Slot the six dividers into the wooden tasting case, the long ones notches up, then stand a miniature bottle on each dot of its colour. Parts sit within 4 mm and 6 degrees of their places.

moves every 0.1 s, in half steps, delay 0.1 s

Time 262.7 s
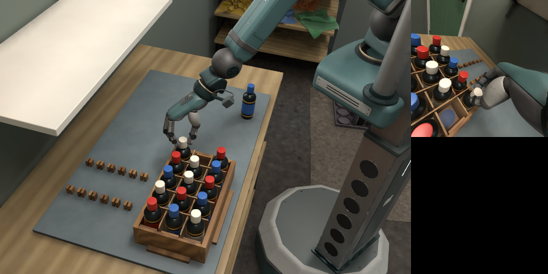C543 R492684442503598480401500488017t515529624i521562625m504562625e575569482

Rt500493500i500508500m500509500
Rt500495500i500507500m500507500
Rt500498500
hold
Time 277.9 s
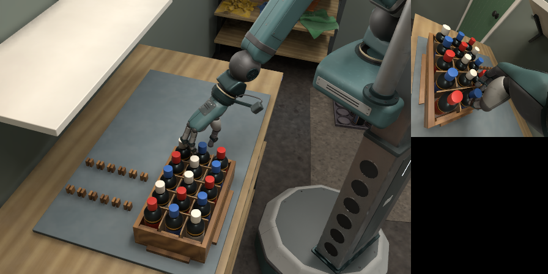C543 R505684437500600500411500455032t515523625i521570625m504570626e581564479

R520450510t500483500i500517500m500516500
R539440521t500484500
R558438533
R572440541500502500500
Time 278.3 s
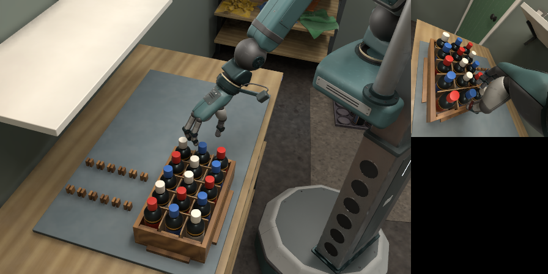C543 R509674439500600500411500455057t515511625i521583626m504583626e588558483

R580442544
R581442544m500501500
R580444544
R576448542
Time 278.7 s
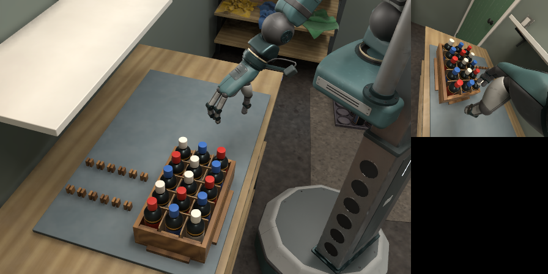C543 R525662448499600500410499456065t515507625i521587626m504586626e605547492

R564456535
R548466525
R530478516
R516488508
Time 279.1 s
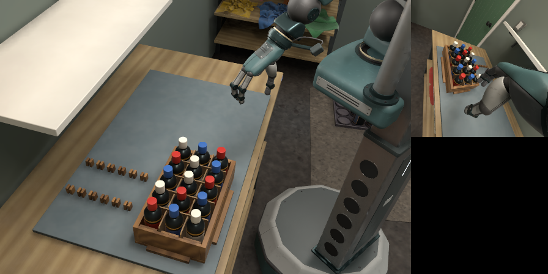C543 R539653455499600500410499456065t515507625i521587626m504587626e622542500

R507494503
hold
R500500500
hold
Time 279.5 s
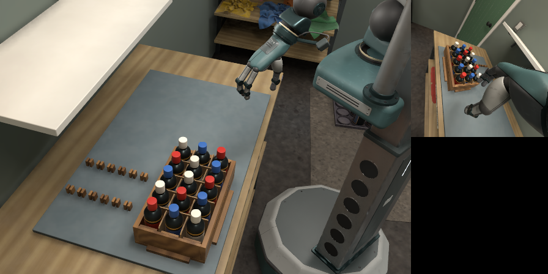C543 R541651456500600500410500456065t515507625i521587626m504587626e625541502

hold
hold
hold
hold
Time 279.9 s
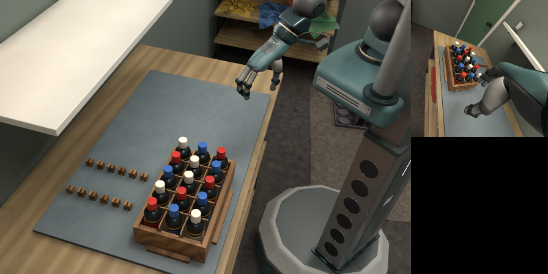C543 R541651456500600500410500456065t515507625i521587626m504587626e625541502

hold
hold
hold
hold
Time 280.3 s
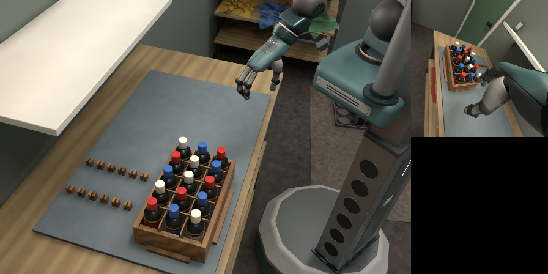C543 R541651456500600500410500456065t515507625i521587626m504587626e625541502

done
